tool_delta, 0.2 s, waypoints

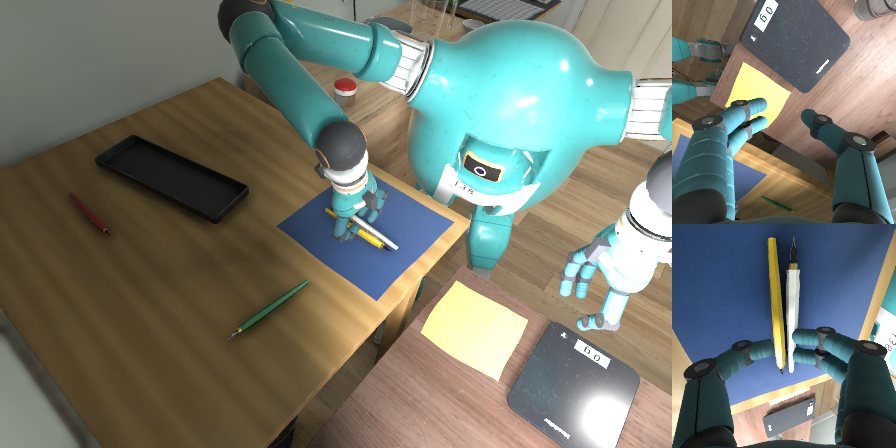R 83 590 552, 23 94 24, 61 -33 72, 17, tips 0 -18 130, 12 16 130, -12 16 131. L 379 504 331, 0 100 1, -11 1 -99, 37, tips 0 28 146, 12 -26 147, -12 -26 147. Base. Camera 622, 4 73 68, 100 -6 0

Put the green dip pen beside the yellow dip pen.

R500479467504500481507t500497499i500505500m500504499 L500500500500500500499t500499499i500500500m500500500 B500500500
